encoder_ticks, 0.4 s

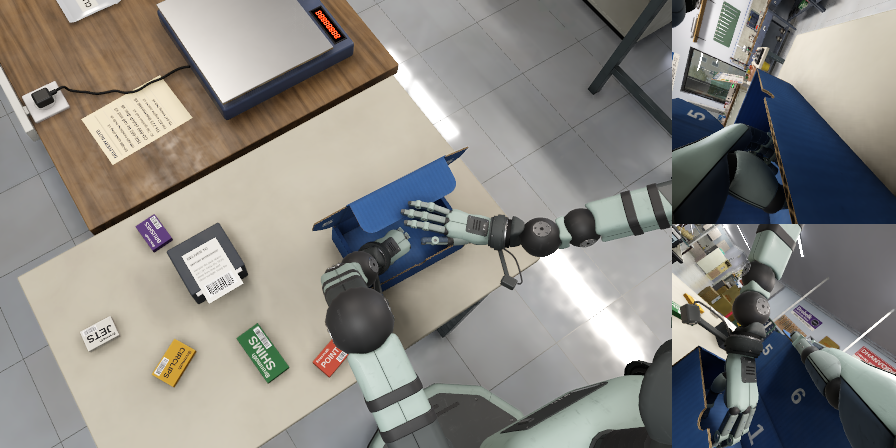R joints 107 46 43 125 -22 23 -94, 478 -29 144, 40 46 -79, 50 61 61, 25, tips 46 87 63, 22 120 81, 3 129 86, -16 121 79. L joints 115 1 9 94 -32 1 -79, 517 22 18, 25 -8 -96, -14 98 -11, 30, tips 11 -18 104, 18 -61 106, 4 -60 105, -10 -61 102. Torso joints 744. Base. Camera 211 340 1210, 32 -19 -93, -45 -89 3
3267,2576,2540,3473,1802,2308,982,25,46,87,63,22,120,81,3,129,86,-16,121,79,3353,2061,2150,3120,1687,2058,1151,30,11,-18,104,18,-61,106,4,-60,105,-10,-61,102,744,0,0,2048

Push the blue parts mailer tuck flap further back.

3284,2530,2549,3359,1853,2233,1078,23,47,87,63,23,120,81,3,124,90,-15,115,88,3316,2069,2149,3095,1676,2052,1143,32,21,-16,104,18,-61,106,4,-61,105,-10,-60,102,743,0,0,2048
